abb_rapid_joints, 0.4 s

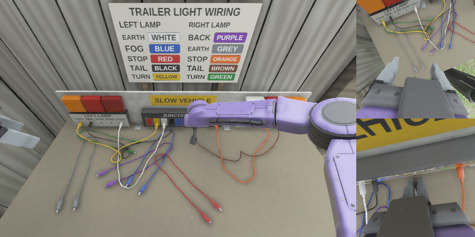R joints 106 21 58 90 -89 -63 96, 617 -71 62, 49 0 -87, 0 -100 0, 12. L joints 151 102 68 122 -26 -134 44, 376 404 303, 32 -20 -93, -54 -84 0, 80. Torso joints 745. Base. Head 0 46. Camera 130 1 621, 69 1 -72, 1 -100 0
T_ROB_R: MoveAbsJ [105.6,20.6,57.9,90.0,-89.1,-63.4,95.8], vmax, fine, tool0;
T_ROB_R: g_MoveTo 11.5;
T_ROB_L: MoveAbsJ [151.0,102.0,67.7,121.6,-25.8,-134.2,44.4], vmax, fine, tool0;
T_ROB_L: g_MoveTo 79.5;
Set_torso [744.8];
Set_base [0.0,0.0,0.0];
Set_head [0.5,46.4];

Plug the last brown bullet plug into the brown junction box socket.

T_ROB_R: MoveAbsJ [103.8,18.5,57.7,84.3,-90.2,-61.0,93.0], vmax, fine, tool0;
T_ROB_R: g_MoveTo 0.0;
T_ROB_L: MoveAbsJ [151.1,101.3,66.7,120.9,-26.9,-133.0,43.3], vmax, fine, tool0;
Set_base [-0.4,0.0,0.0];
